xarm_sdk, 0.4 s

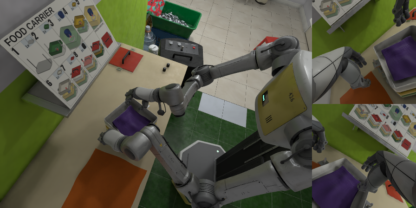R 685 28 1048, 28 2 -96, 94 -18 27, 48, tips 13 19 134, 25 83 136, 6 83 135, -11 84 131. L 723 223 1012, 8 -6 -100, -94 32 -9, 49, tips 13 -18 134, 25 -83 135, 7 -83 135, -11 -84 132. Base. Camera 583 502 1817, 0 -56 -83, -97 -20 14
right.set_servo_cartesian([684.6, 28.2, 1048.2, 164.1, -4.0, 80.4])
right.set_gripper_position(395)
right.move_thumb(13.3, 18.7, 134.4)
right.move_index(24.6, 83.0, 135.6)
right.move_middle(6.2, 83.1, 135.1)
right.move_ring(-11.2, 83.7, 131.2)
left.set_servo_cartesian([723.2, 222.9, 1012.2, -174.7, -1.9, -109.2])
left.set_gripper_position(398)
left.move_thumb(13.3, -18.4, 134.3)
left.move_index(25.1, -83.1, 135.4)
left.move_middle(6.8, -83.2, 135.1)
left.move_ring(-11.3, -83.6, 131.5)
base.move(0.0, 0.0, 0.0)

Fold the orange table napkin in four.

right.set_servo_cartesian([681.1, 30.3, 1053.8, 168.6, -3.2, 78.4])
right.set_gripper_position(396)
right.move_thumb(12.9, 18.5, 134.3)
right.move_index(24.6, 83.1, 135.6)
right.move_middle(6.1, 83.2, 135.1)
right.move_ring(-11.2, 83.8, 131.2)
left.set_servo_cartesian([719.8, 239.9, 984.5, -179.6, -0.5, -106.6])
left.set_gripper_position(399)
left.move_thumb(12.9, -18.3, 134.3)
left.move_index(25.0, -83.2, 135.4)
left.move_middle(6.8, -83.3, 135.1)
left.move_ring(-11.3, -83.8, 131.6)
base.move(0.1, -0.2, 0.0)
